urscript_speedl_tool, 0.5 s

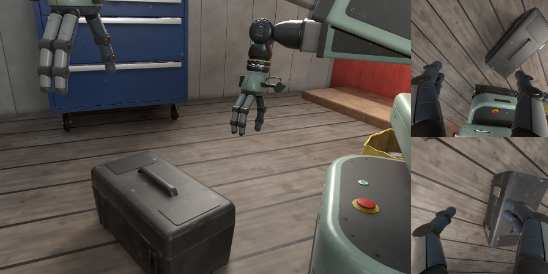R 125 298 809, -10 98 -18, -60 -20 -77, 89, tips 0 -53 147, 12 53 148, -12 53 148. L -185 102 501, 0 100 0, 25 0 97, 126, tips 0 75 145, 12 -74 147, -12 -74 147. Camera 613, 1 38 93, 100 -3 0

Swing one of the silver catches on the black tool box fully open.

speedl(in_tool([0.001, 0.040, 0.205, -0.23, 0.00, 0.28]), a=5) # right
rq_move(53) # right
set_thumb([0.000, -0.033, -0.002]) # right
set_index([0.000, 0.028, -0.002]) # right
set_middle([0.000, 0.028, -0.002]) # right
speedl(in_tool([0.000, 0.000, 0.000, 0.00, 0.00, 0.00]), a=5) # left
rq_move(0) # left
set_thumb([0.000, 0.000, 0.000]) # left
set_index([0.000, 0.000, 0.000]) # left
set_middle([0.000, 0.000, 0.000]) # left
